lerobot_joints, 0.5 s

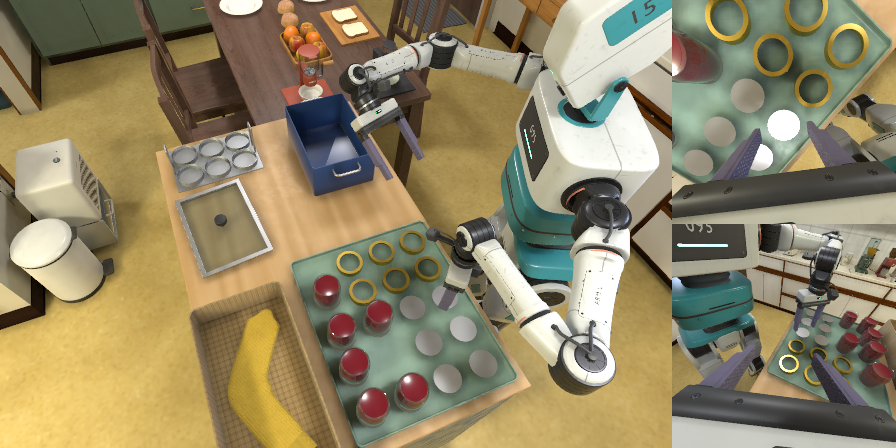R joints 90 21 -84 63 -37 95 -87, 435 1 223, -57 60 -56, 72 69 0, 104. L joints 80 74 -84 138 -95 89 46, 301 275 60, 0 0 -100, -31 -95 0, 84. Torso joints 387. Base. Camera 553 795 1068, 4 -57 -82, -100 -8 0
{"right_j1.pos": 89.8, "right_j2.pos": 21.4, "right_j3.pos": -83.9, "right_j4.pos": 63.0, "right_j5.pos": -36.8, "right_j6.pos": 94.9, "right_j7.pos": -87.0, "right_grip.pos": 81, "left_j1.pos": 79.7, "left_j2.pos": 74.5, "left_j3.pos": -84.3, "left_j4.pos": 138.3, "left_j5.pos": -95.1, "left_j6.pos": 89.3, "left_j7.pos": 45.7, "left_grip.pos": 66, "t1.pos": 387.0, "forward.pos": 0.0, "left.pos": 0.0, "turn_left.pos": 0.0}

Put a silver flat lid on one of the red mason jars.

{"right_j1.pos": 70.1, "right_j2.pos": 28.7, "right_j3.pos": -75.0, "right_j4.pos": 58.4, "right_j5.pos": -23.9, "right_j6.pos": 82.4, "right_j7.pos": -94.1, "right_grip.pos": 81, "left_j1.pos": 79.7, "left_j2.pos": 74.6, "left_j3.pos": -84.3, "left_j4.pos": 138.4, "left_j5.pos": -95.0, "left_j6.pos": 89.2, "left_j7.pos": 45.6, "left_grip.pos": 66, "t1.pos": 387.0, "forward.pos": 0.0, "left.pos": 0.0, "turn_left.pos": 0.0}
